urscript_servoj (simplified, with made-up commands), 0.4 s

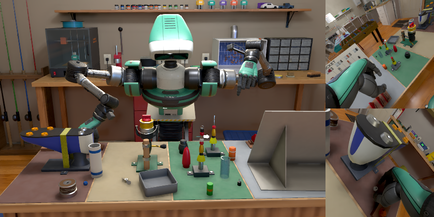R joints 135 60 -126 113 -114 93 -64, 532 -344 26, -5 -2 -100, 40 -91 0, 17, tips 15 25 124, 15 70 125, 6 44 74, -10 40 66, -22 39 59. L joints 136 98 -78 128 109 -86 23, 398 304 245, -4 -17 -98, -96 26 0, 15, tips 16 -26 124, 15 -68 126, 7 -43 74, -10 -40 66, -21 -39 60. Torso joints 124. Base. Camera 1652 20 545, -96 -4 -29, -4 100 -1
right: servoj([2.3579, 1.0483, -2.2039, 1.9660, -1.9876, 1.6234, -1.1193])
right: rq_move(209)
right: set_thumb([0.015, 0.025, 0.124])
right: set_index([0.015, 0.070, 0.125])
right: set_middle([0.006, 0.044, 0.074])
right: set_ring([-0.010, 0.040, 0.066])
right: set_little([-0.022, 0.039, 0.059])
left: servoj([2.3711, 1.7127, -1.3643, 2.2261, 1.9032, -1.4957, 0.4020])
left: rq_move(216)
left: set_thumb([0.016, -0.026, 0.124])
left: set_index([0.015, -0.068, 0.126])
left: set_middle([0.007, -0.043, 0.074])
left: set_ring([-0.010, -0.040, 0.066])
left: set_little([-0.021, -0.039, 0.060])
set_torso([0.124])
set_base([0.000, 0.000, 0.0000])

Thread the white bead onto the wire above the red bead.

right: servoj([2.3353, 1.0399, -2.2090, 1.9627, -2.0001, 1.6081, -1.1016])
right: set_index([0.014, 0.070, 0.125])
right: set_ring([-0.010, 0.040, 0.065])
right: set_little([-0.021, 0.039, 0.059])
left: set_thumb([0.016, -0.027, 0.124])
left: set_index([0.015, -0.068, 0.125])
left: set_little([-0.022, -0.039, 0.059])
set_base([0.000, 0.000, 0.0001])
